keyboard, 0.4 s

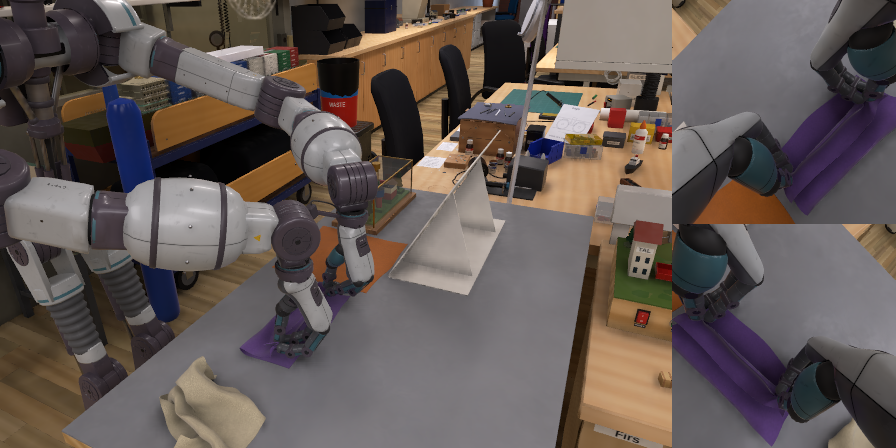R -123 623 793, -60 79 16, 76 62 -21, 0, tips 22 55 150, 30 67 153, 6 68 153. L -30 618 962, -48 79 39, -61 -62 50, 0, tips 21 -48 154, 29 -65 155, 6 -60 154. Base. Camera 1506, -1 44 90, 100 3 0

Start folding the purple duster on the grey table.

R> a9 r5 w5 L> a8 r5 w5
